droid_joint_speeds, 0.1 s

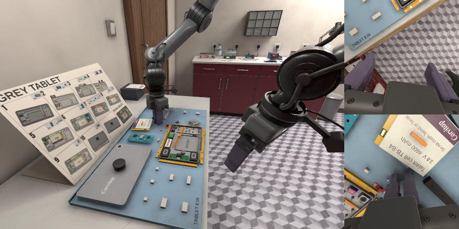R joints 26 19 -66 62 -49 -46 54, 370 -120 23, 0 0 -100, 75 -66 0, 12. L joints -57 20 -3 122 -24 -46 -12, 109 214 138, 18 -21 -96, -77 -64 0, 94. Torso joints 727. Base. Camera 254 511 395, 7 -88 -47, -100 -8 -1

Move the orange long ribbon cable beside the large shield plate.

[0.00, 0.00, 0.00, 0.00, 0.00, 0.00, 0.00, 0.88, 0.00, 0.00, 0.00, 0.00, 0.00, 0.00, 0.00, 0.01, 0.000, 0.000, 0.000, 0.00]
